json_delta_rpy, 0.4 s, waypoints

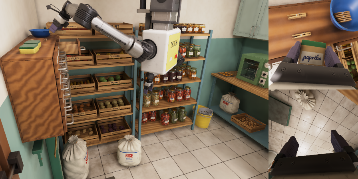R 238 -377 989, 7 2 -100, -9 -100 -2, 94. L 633 362 1632, 59 29 -75, 44 -90 0, 68. Base. Camera -426 1221 1755, 42 -81 -40, -88 -47 3

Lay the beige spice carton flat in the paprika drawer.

{"right": {"position": {"x": -0.1, "y": 0.1, "z": -0.1}}, "left": {"position": {"x": 1.7, "y": -59.0, "z": -26.1}, "rotation": {"roll": -0.2, "pitch": 0.4, "yaw": 17.1}, "grip": 0.67}}
